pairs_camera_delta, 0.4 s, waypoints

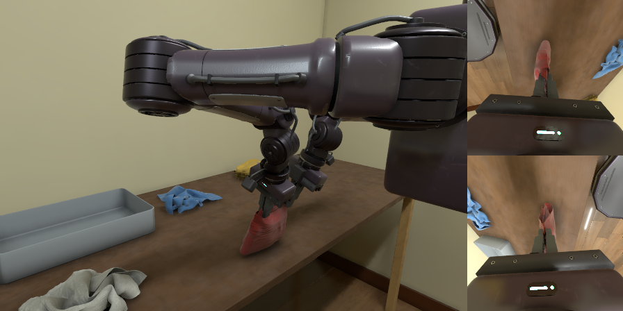R 151 128 851, -40 85 33, 64 52 -57, 4. L 80 143 785, -10 79 60, -64 -52 57, 4. Base. Camera 1271, 2 -97 -25

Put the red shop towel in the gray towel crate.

R: position x=-116 y=-82 z=-1 rotation rx=-3.7 ry=+4.4 rz=-2.7 grip=-4 | L: position x=-119 y=-83 z=+4 rotation rx=-4.3 ry=+4.0 rz=-2.3 grip=-3 | base forward=+0 left=+0 turn_left=+0.0
